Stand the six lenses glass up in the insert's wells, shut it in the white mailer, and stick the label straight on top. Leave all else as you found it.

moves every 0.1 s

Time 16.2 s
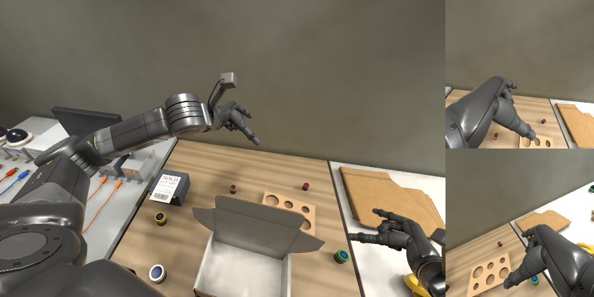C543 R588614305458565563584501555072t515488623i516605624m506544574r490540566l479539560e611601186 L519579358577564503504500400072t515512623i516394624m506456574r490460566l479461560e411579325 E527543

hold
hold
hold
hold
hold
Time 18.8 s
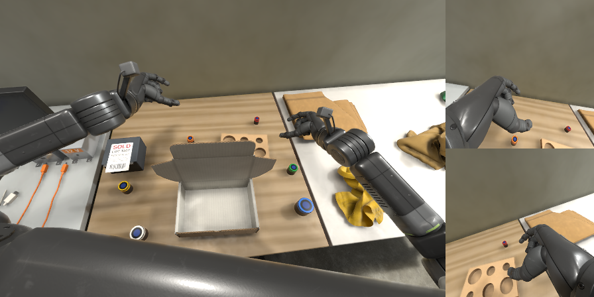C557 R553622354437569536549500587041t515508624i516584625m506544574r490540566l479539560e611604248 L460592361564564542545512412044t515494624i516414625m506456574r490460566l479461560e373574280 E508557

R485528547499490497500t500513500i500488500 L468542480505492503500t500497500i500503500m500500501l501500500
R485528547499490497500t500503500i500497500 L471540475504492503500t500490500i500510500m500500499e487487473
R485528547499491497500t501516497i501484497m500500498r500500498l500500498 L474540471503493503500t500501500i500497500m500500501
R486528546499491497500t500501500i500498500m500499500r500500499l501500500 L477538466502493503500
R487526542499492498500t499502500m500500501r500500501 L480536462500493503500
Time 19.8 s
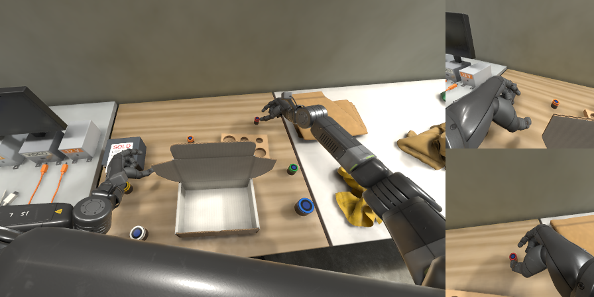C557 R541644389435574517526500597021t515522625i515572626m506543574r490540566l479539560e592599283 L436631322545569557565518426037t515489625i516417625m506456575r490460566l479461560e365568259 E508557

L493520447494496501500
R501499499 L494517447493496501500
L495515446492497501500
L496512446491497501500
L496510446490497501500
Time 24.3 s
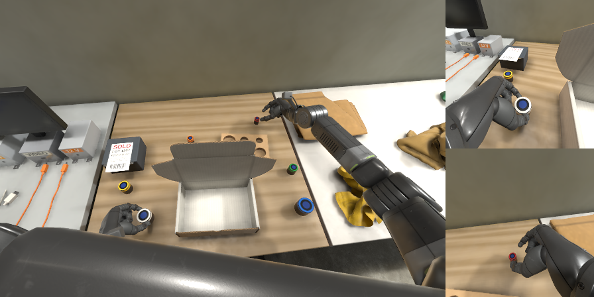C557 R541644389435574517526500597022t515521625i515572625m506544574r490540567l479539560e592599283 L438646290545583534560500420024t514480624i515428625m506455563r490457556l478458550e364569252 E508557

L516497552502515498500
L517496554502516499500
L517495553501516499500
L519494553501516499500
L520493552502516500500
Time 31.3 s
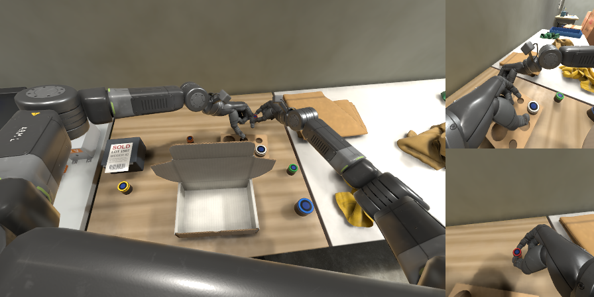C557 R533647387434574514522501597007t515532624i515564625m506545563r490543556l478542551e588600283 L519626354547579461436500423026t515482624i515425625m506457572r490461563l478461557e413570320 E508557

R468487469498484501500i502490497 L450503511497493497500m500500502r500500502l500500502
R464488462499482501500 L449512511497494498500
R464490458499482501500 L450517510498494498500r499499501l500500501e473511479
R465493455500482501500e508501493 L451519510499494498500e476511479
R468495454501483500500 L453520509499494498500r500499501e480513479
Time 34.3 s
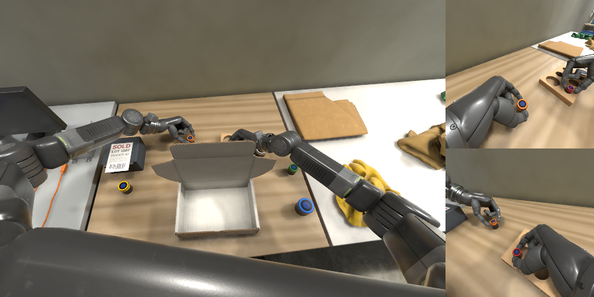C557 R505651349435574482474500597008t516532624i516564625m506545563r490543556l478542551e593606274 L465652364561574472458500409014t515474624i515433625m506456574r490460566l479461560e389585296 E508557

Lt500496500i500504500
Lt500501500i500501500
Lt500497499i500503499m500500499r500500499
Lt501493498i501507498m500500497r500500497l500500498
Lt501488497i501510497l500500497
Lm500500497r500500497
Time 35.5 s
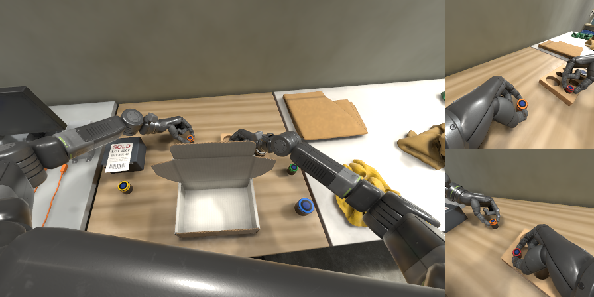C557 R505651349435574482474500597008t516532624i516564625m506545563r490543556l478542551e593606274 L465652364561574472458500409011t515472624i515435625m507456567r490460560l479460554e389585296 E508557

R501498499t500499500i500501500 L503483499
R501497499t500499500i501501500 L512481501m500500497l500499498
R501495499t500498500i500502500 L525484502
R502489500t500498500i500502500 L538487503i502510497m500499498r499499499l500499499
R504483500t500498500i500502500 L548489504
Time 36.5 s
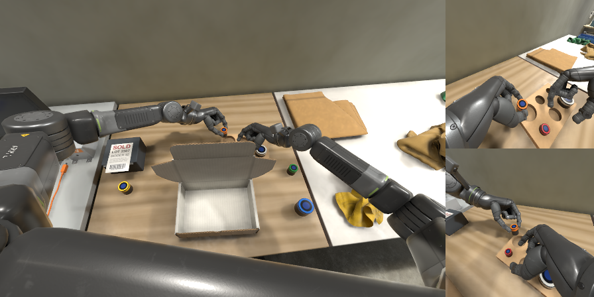C557 R516641348435574483474500597027t515518624i515576625m506544569r490541561l478540555e604600270 L499643367561574472458500409012t515472624i516435625m507455563r490457556l478458551e405578313 E508557

R552483491m500499504r500500502 L555497497e541485526
R553483491m500499503r500500502 L553498496e545482525
R553483492500499501500r500500502l501500502 L551499495e546485521
R552484492499499502500m500500501r500500502 L545501493e539496512
R552485491r500500502 L536503494e530507504
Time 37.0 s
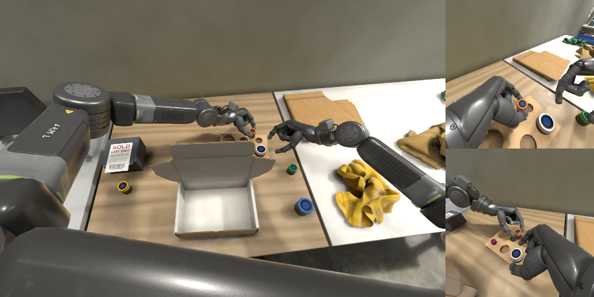C557 R545632343433572482474500597029t515517624i515577625m506543574r490541564l479539559e617591258 L528642364561574471457500409012t515472624i516435625m507455563r490457556l478458550e426572324 E508557

R550485491 L521508496e520511500
R547485492500500501500r500499501 L509513497e514510499
R539487494r500499501 L502510499e507506499
R530489495500500501500 Le503502500
R516494497
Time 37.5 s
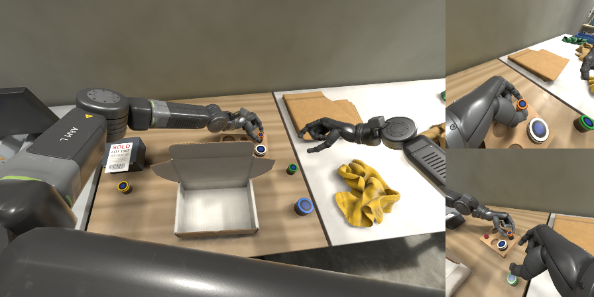C557 R568626340432571482474499597029t515517624i515577625m506543574r490540566l479539560e624584250 L534647363561574471458499409012t515472624i516435625m507455563r490457556l478458550e432576324 E508557

R505497498
R499499499
hold
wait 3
R497499499 L498499499
L497499499
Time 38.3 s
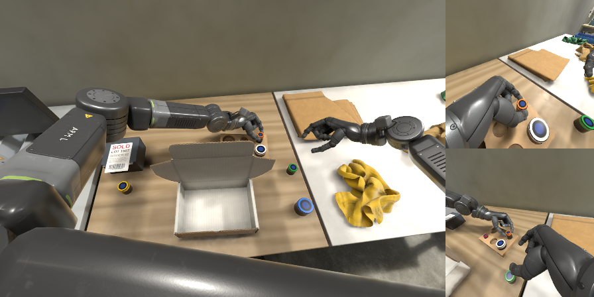C557 R569625340432571482474499597029t515517624i515577625m506543574r490540566l479539560e624584249 L534647364561574472458500409012t515472624i516435625m507455563r490457556l478458550e432575324 E508557

hold
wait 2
L500500498
L500502498
L499505499
L499507499
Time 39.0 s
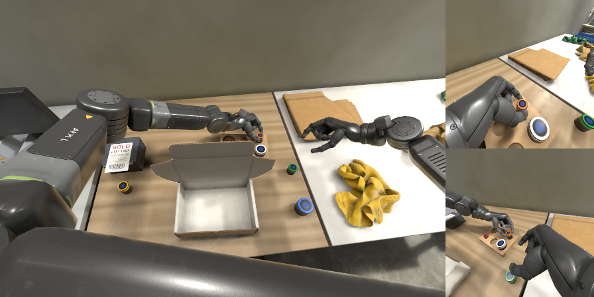C557 R569625340432571482474499597029t515517624i515577625m506543574r490540566l479539560e624584249 L534648363561574472458500409012t515472624i516435625m507455563r490457556l478458550e433576323 E508557

L499508499e503509497
L499508499e502510496
Le501507497
L499501499501500500500
Lt502490498
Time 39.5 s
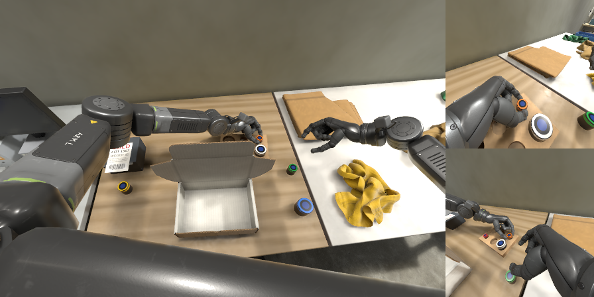C557 R569625340432571482474499597029t515517624i515577625m506543574r490540566l479539560e624584249 L534652363561574472458500409012t515472624i516435625m507455563r490457556l478458550e433579322 E508557

hold
hold
R498504498500496499500 L499497499499500500500t501495499i501505499
R497511497500493499500 Lt499500500i500500501
R495518495500489498500 L499497500t500501500i500499500
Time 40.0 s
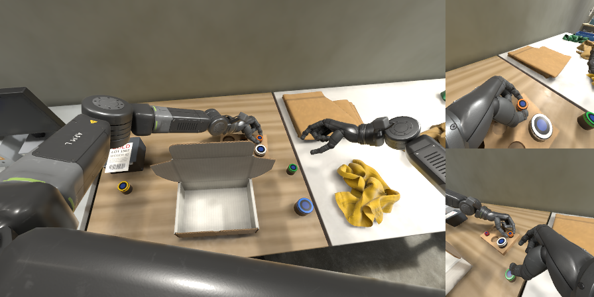C557 R569627339433571480471500596029t515517624i515577625m506543574r490540566l479539560e623586251 L534651363561574471458499409013t516472624i516435625m507455563r490457556l478458550e433579322 E508557

R495523493501486497500 L499495500t500502500i500499500
R494526492501484497500 L498489500t500502500i500498499e495498500
R495527491501484498500 L496484499t500499500i500501500e489499499
R495523491501487499500 L488484498500498498500t500504500i500496500m500501502r500501501l500501501
R496517492500490499500 L477486496500497496500t500510500i500490500m500501505r500501502l501503503
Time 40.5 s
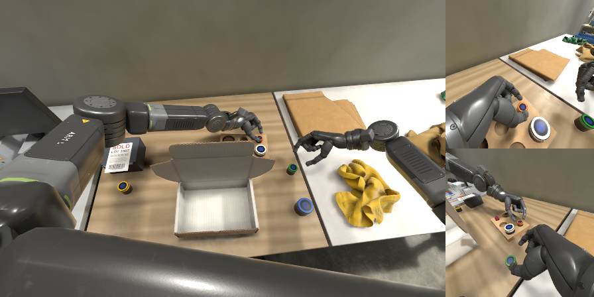C557 R567641335443574464446500584029t515517624i515577625m506543574r490540566l479539560e617592257 L532646363561574472459500409016t515474624i516433625m507455563r490457556l478458551e429579322 E508557

R497509495 L465488494500495494500t500512500i500488500m500500506r500502506l500501504
L455489491499493492500i499491500m500500506r500501504l500501503
L449487490499491491500m500500506r500503504l501501506
L447483490499489491500m500501505r500501505l501501504
L448480489498488492500l501500504
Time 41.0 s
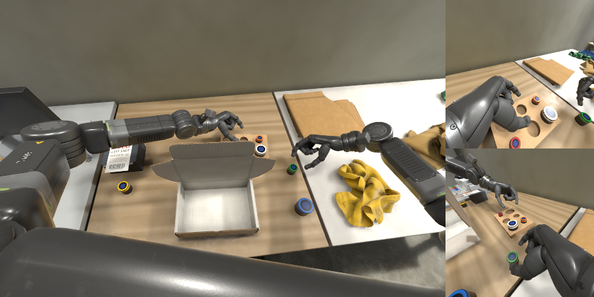C557 R567644334445574461443501582029t515517624i515577625m506543574r490540566l479539560e616593259 L510639361574565481472503404033t515486624i515420625m507456573r490461563l479461558e404586308 E508557

L450478489498487493500r500499503
L451475488498486494500
L451475487498485494500r500500501
L452476485497484495500
L452477483497482496500
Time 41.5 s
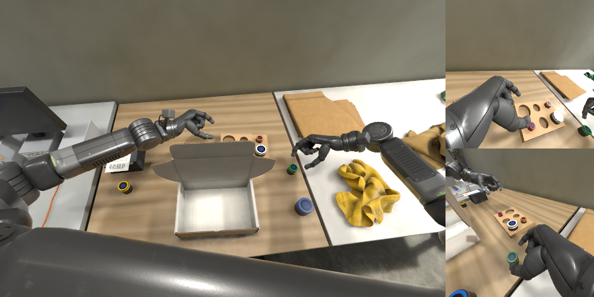C557 R567644334445574461443501582029t515517624i515577625m506543574r490540566l479539560e616593259 L488628357582557497495502400033t515486624i515420625m507456574r490460566l479461559e383590284 E508557

L454478482497482497500e474493454
L456482480497482498500e477488457
L458486479497482499500
L459491477496481500500
L459495475497481500500
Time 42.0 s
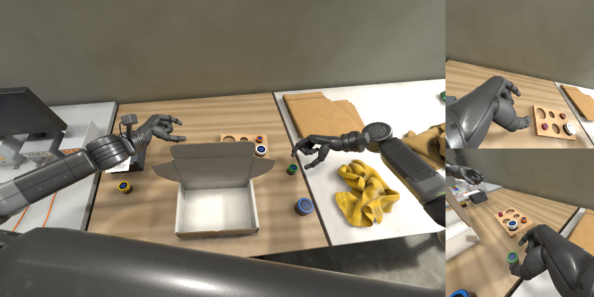C557 R567644334445574461443501582029t515517624i515577625m506543574r490540566l479539560e616593259 L462618347580555524531495405033t515486624i515420625m507456574r490460566l479461559e371585261 E508557

L460500474497482501500
L461505473497481502500
L461509472497481502500
L461514469498481502500e505502445
L461518468498481503500e512506441
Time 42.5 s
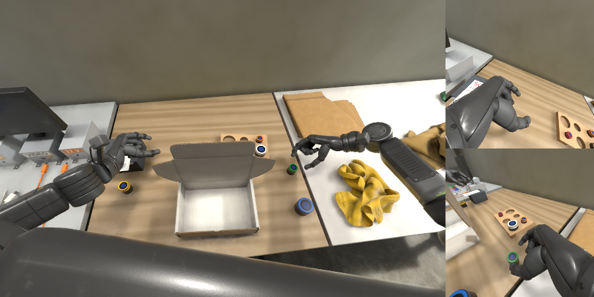C557 R567644334445574461443501582029t515517624i515577625m506543574r490540566l479539560e616593259 L441621333567559546560493420033t515486624i515420625m507456574r490460566l479461559e369580237 E508557

L461522467498481503500e521510438
L462525467498482503500e527510438
L464528467499483504500e532510441
L466528469500484504500e536509447
L469528471500485503500e538509453
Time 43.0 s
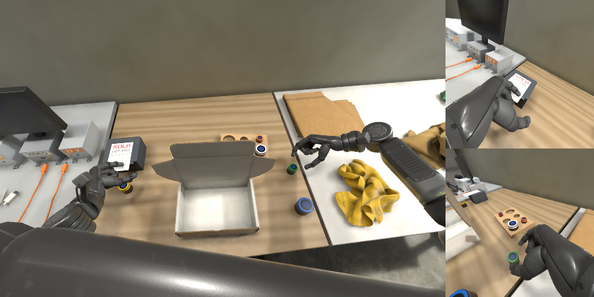C557 R567643334445574461443500582029t515517624i515577625m506543574r490540566l479539560e616593260 L421633318546563563582497443033t515486624i515420625m507456574r490460566l479461559e382584207 E508557

L472527473500486503500e537508461
L478523479500489503500e531507472
L484517485500492502500e525506480
L492510492e514503490
Le505501496
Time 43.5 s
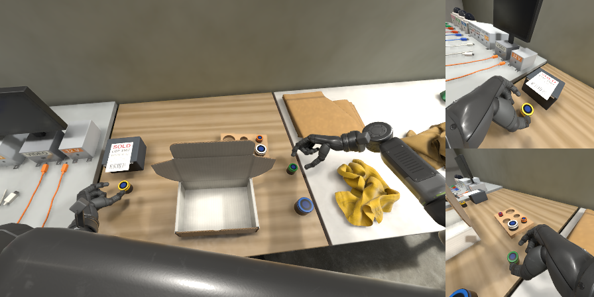C557 R567643334445574461443500582029t515517624i515577625m506543574r490540566l479539560e616593260 L410644308532564570591500458033t515486624i515420625m507456574r490460566l479461559e396587194 E508557

hold
R500500501
hold
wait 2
R501501502 L500500503
R501501503
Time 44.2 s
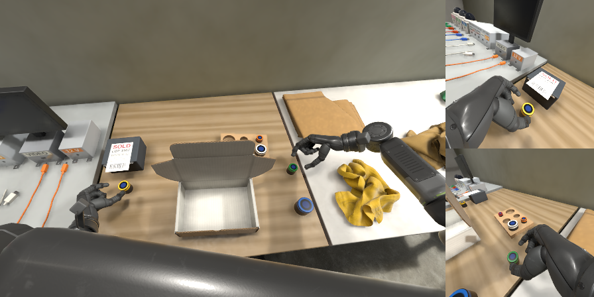C557 R567643334445574461443500582029t515517624i515577625m506543574r490540566l479539560e616593260 L410644308532564569591500458033t515486624i515420625m507456574r490460566l479461559e396588194 E508557

L500500503
hold
hold
R497508498i500499500
R493517495t500504500i500495500
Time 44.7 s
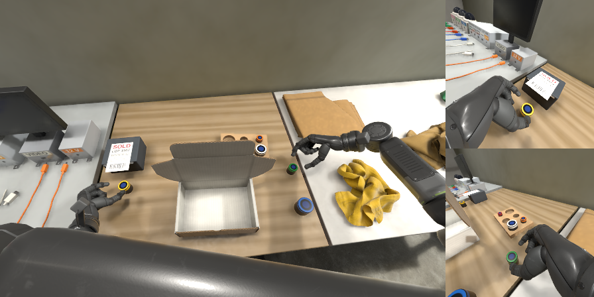C557 R567645334445574461443500582029t515517624i515577625m506543574r490540566l479539560e616593260 L410644308532564569591500458033t515486624i515420625m507456574r490460566l479461559e396588194 E508557

R491520494 L500500501
R492517495t500504500i500495500
R495512497t500503500i500496500
R497507499t500503500i500496500
Rt500503500i500496500
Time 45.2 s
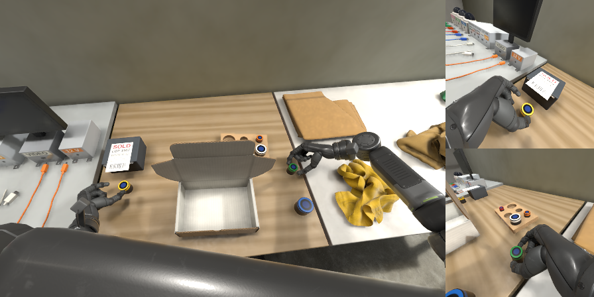C557 R563652332445574461443500582020t515522624i515571625m506543574r490540566l479539560e614597259 L410644308532564569591500458033t515486624i515420625m507456574r490460566l479461559e396588194 E508557

Rt500503500i500496500
Rt500503500i500496500
Rt500503500i500495500
Rt500502500i500497499
Rt500506499i501494498m500500498r500500498l500500498
Rt501511498i502490497m500500497r500500497
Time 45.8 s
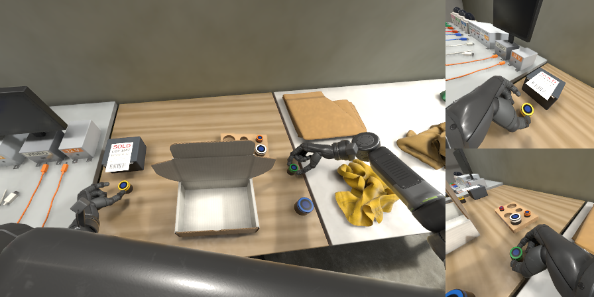C557 R563652332445574461443500582017t515523624i515567625m506543574r490540566l479539559e614597259 L410644308532564569591500458033t515486624i515420625m507456574r490460566l479461559e396588194 E508557

Rm500500497l501500497
Rt501511498i501490498m500500497r500500497
Rm500500497r500500497l501501497
Rm500500497
Rm500500497r500500497l500500498
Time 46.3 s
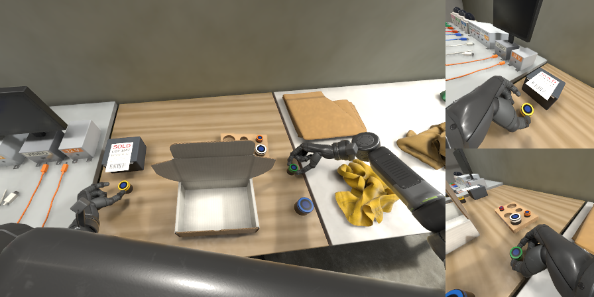C557 R563652332445574461443500582015t515525624i515567625m506544570r490540561l479539555e614597259 L410644308532564569591500458033t515486624i515420625m507456574r490460566l479461559e396588194 E508557

R500498501m500500497l500500498
R499491501m500500497r500501497l500500498
R497484503
R492482509m500500497l500501498
R485484516r499501498
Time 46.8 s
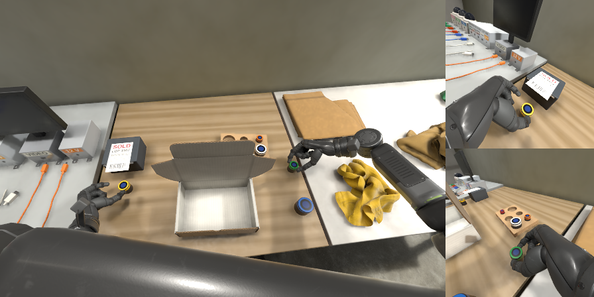C557 R562647333445574461443500582016t515524624i515567625m507544565r491541558l479540552e614595259 L410644308532564569591500458033t515486624i515420625m507456574r490460566l479461559e396588194 E508557

R476486525e489498524
R470487532m500501499r499501499l500501499e483498531
R466487536e478499535
R464488536e474500535
R462490535500500500500r500502499e471499535
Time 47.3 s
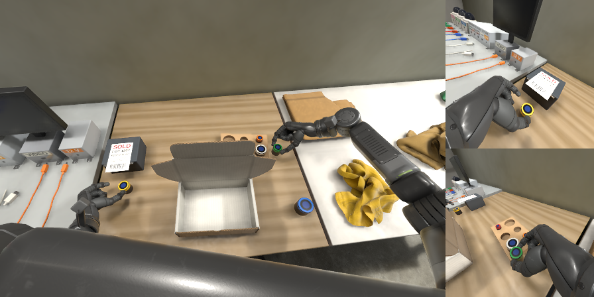C557 R549642347445574461442501582016t515525624i515567625m507545563r490542556l478541551e605595274 L410644308532564569591500458033t515486624i515420625m507456574r490460566l479461559e396588194 E508557

R460494533e468498534
R458499530e466499531
R457503526e465500527
R462507520e467500521
R469510514501500500500e472501515
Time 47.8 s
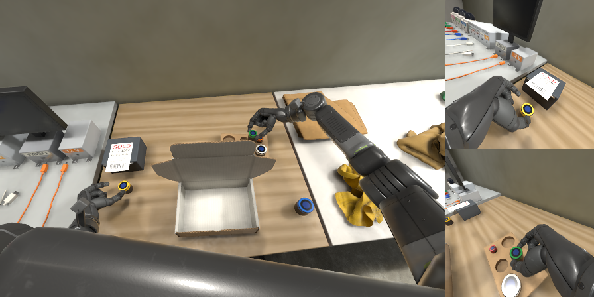C557 R527640362445574460442501582016t515525624i515567625m507545563r490543555l478541551e588594290 L410644308532564569591500458033t515486624i515420625m507456574r490460566l479461559e396588194 E508557

R482513508
R492515503
R499510501
hold
hold
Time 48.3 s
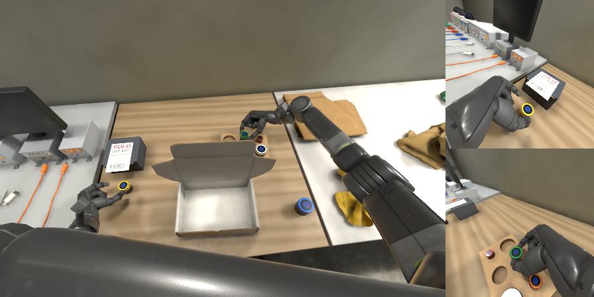C557 R520646365445574461442500582016t515525624i515567625m507545563r490543555l478541551e581596292 L410644308533564569591500458033t515486624i515420625m507456574r490460566l479461559e396588194 E508557

hold
hold
hold
R502499500
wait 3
R501501501 L503507505t500497500i500503500
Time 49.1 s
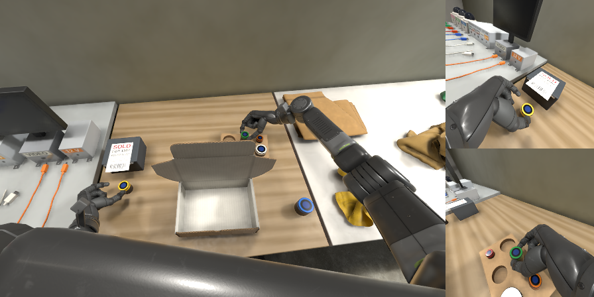C557 R521646365445574461442500582016t515525624i515567625m507545563r490543555l478541551e582596292 L410644308533564569591500458033t515486624i515420625m507456574r490460566l479461559e396588194 E508557

R501502502 L506515509t500498500i500502500
R501502503 L507518511t500493499i501507499m500500499r500500499l500500499
R501502502 L506515510t500496500i500504500m500500501r499500500l500500501
R501505501 L504510507t500496500i500505500r500500501
R501508500 L503505504t500497500i500504500r500500501l500500501
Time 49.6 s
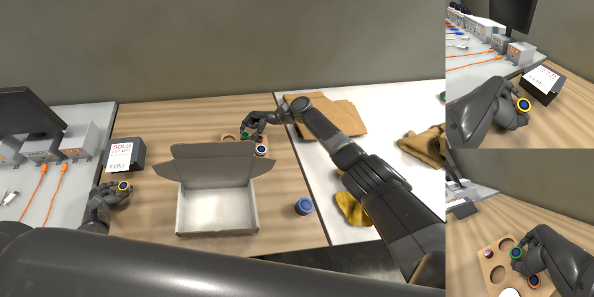C557 R521648365445574461442500582016t515525624i515567625m507545563r490543555l478541551e580596292 L412652313533564569591500458024t515481624i515426625m507457574r490460566l479461560e400596197 E508557

R501509500 Lt500497500i500505500
R501509500 L501500501t500497500i500505500
R500506500 Lt500501500i500499500
Lt500496499i500503499m500500499r500500499l500500499
Lt500492498i501507498m500500497r500500497l500500497
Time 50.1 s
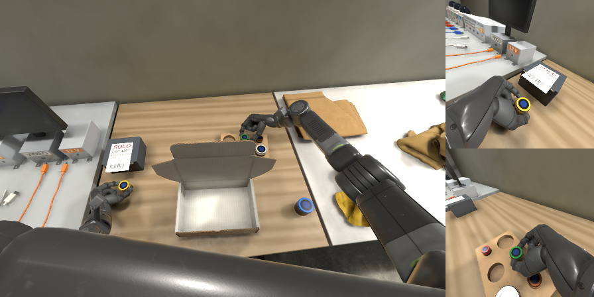C557 R521651365445574461442500582016t516525624i515566625m507545563r490543555l478541551e578596293 L413652313533564569591500458022t515479624i515429625m507456575r490460566l479461560e400597198 E508557

L500499500t500489498i501511498l501500497
Lm500500497r500500497
Rt500506499i501495499 L501494500t501490499m500500497r500500497l501499497
R501499500t499500500i500499500 L501486500i501511498m500500497r500500497e491492501
R502498500t500499500i500501500 L505481499500502500500m500500497r500500497e488488500
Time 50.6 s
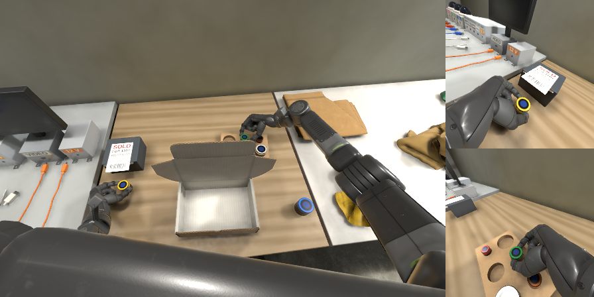C557 R521651365445574461442500582017t515524624i515567625m507545563r490543555l478541551e578596293 L413650313532564569591500458019t515478624i515431625m507456570r490460562l479460555e399595198 E508557

R501497500t500498500i500502500 L513483498501506499500t501489498m500500497r500500497l500500498e489488499
R501494501t500498500i500502500 L522487499502511498500e490490500
R502489501t500497500i500503500 L529490501502515497500m500500497r500499497l500500498e488491504
R506483501t500496500i500505500m500500501r500499501l500500501 L533490504503517497500e486493509
R510478500t500491500i500510500m500499505r500498504l500499503 L535491507503518497500m500500497l500499498e483495515
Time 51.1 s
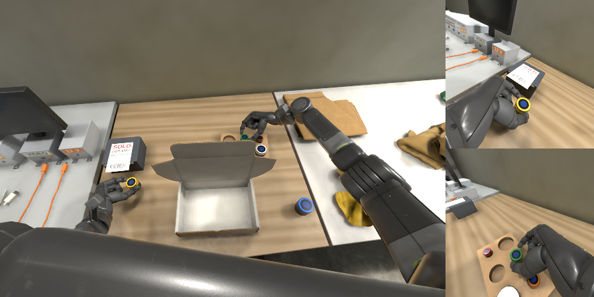C557 R522647365445574461442500582023t515520624i515571625m507545563r490543556l478541551e581595292 L425644313548561563580498441019t515478624i515431625m507456565r490459558l479460553e392590200 E508557

R518474498499500501500t500487500i500514500m500498507l501497504 L534491511503518497500e480498522
R525470496498500502500i500512500m500499507r500498506l501498505 L533492515503519497500m500499498r500499499e478500529
R530468495498500502500m500500506r500500504l500499503 L531493520504519497500e476502537
R531468495498500502500m500501504r500500503l500500502 L530493524504519498500
R528472495499500502500r500500502l500500502 L530494527503518498500r499499499l500499500
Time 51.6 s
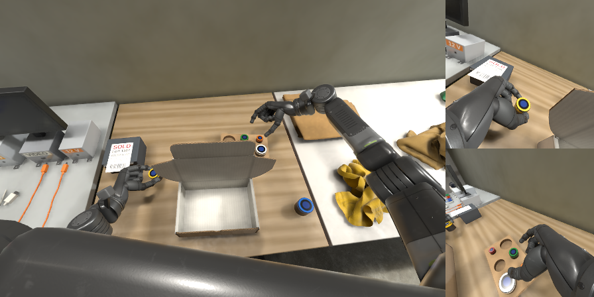C557 R534632363444572460442501582042t515508624i515586626m507543573r490541562l478539556e593591289 L442640321569554547556500417020t515478624i515431625m507455563r490458557l478459551e381591216 E508557

R523477497499499502500m500500502r500500502 L529495530503518499500
R516485499r500500502l501500502 L529496534503519499500
R508493500r500500502l501500502 L528497537503519500500
L527497538503518501500
Rr500499501 L526498538503517501500
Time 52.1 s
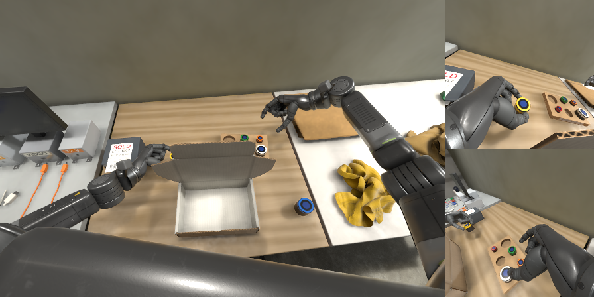C557 R541626362443571459442500581042t515507624i515586626m507543575r490541565l479539559e597589287 L458638337582552525526504404020t515478624i515431625m507455563r490458556l478458551e374592247 E508557

L526499536503516501500
R501499499 L526499533502515501500
L526499530502514502500
L528499529501514502500
L530500527501513503500
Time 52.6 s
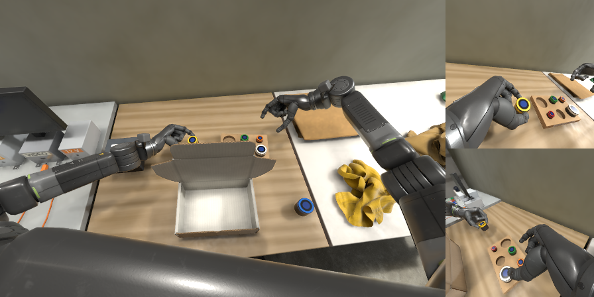C557 R541626362443571459442501581042t515507624i515586626m507543575r490540566l479539560e597588287 L471639353585553504500508400020t515478624i515431625m507455563r490458556l478458551e378588276 E508557

L532500526501513503500
L540501521501515504500
L548501516500516505500
L553501506499515506500
L554501496499513506500
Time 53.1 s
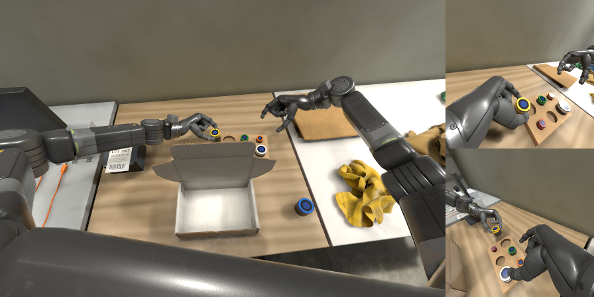C557 R541626362443571459442501581042t515507624i515586626m507543575r490540566l479539560e597588287 L493641362579558482473507404020t515478624i515431625m507455563r490458556l478458551e394580304 E508557

L551501485498510506500
L549501479498508505500
L543501476498507504500
L534502478498505504500
L522506485
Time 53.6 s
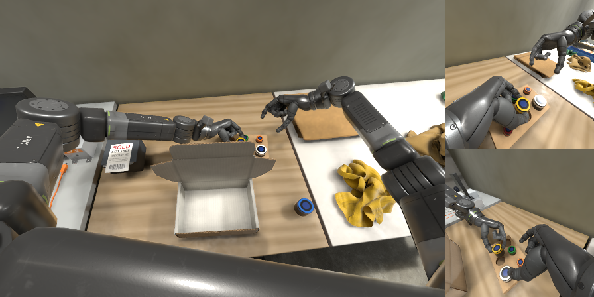C557 R541626362443571459442500581042t515507624i515586626m507543575r490540566l479539560e597589287 L515643352570564469459501409020t515478624i515431625m507455563r490458556l478458551e409575317 E508557

L511511492500501501500
L502510496500501500500
hold
L499500499
L500499499
